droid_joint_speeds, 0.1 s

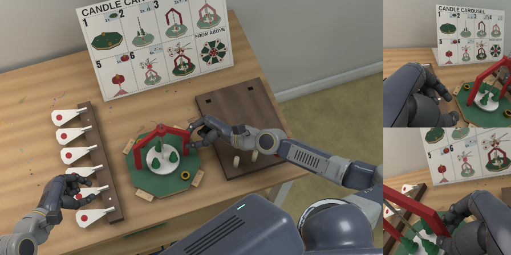R joints 67 57 -111 92 108 -15 16, 498 -77 71, -2 87 -49, 100 0 -5, 5, tips 15 36 124, 24 56 125, 7 56 125, -10 42 56, -22 42 51. L joints 102 60 -96 120 91 -47 21, 407 202 182, 6 -71 -70, -100 1 -9, 8, tips 15 -31 124, 16 -63 125, 6 -44 75, -10 -40 66, -21 -39 60. Torso joints 646. Base. Camera -37 88 1307, 42 -14 -90, -32 -95 -1

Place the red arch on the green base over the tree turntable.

[0.00, -0.03, 0.04, -0.04, 0.02, -0.05, -0.05, 1.00, 0.000, 0.000, 0.000, 0.000, 0.000, 0.000, 0.000, 0.000, 0.000, 0.000, 0.000, 0.000, 0.000, 0.000, 0.000, 0.00, 0.00, 0.00, 0.00, 0.00, 0.00, 0.00, 0.92, 0.000, 0.000, 0.000, 0.000, 0.000, 0.000, 0.000, 0.000, 0.000, 0.000, 0.000, 0.000, 0.000, 0.000, 0.000, 0.000, 0.000, 0.000, 0.00]
